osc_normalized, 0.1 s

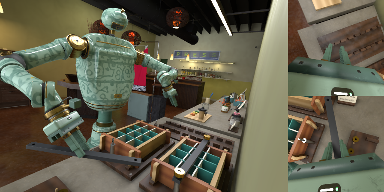R 511 -385 975, 48 38 -79, 63 -78 0, 23. L 378 317 1019, 22 48 -85, 91 -42 0, 24. Base. Camera 929 -568 1245, -68 71 -18, 70 70 10

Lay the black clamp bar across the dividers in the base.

[-0.029, 0.123, 0.029, -0.004, -0.001, 0.117, 1.00, 0.000, 0.000, 0.000, 0.000, 0.000, 0.000, 0.56, 0.000, 0.000, 0.000]
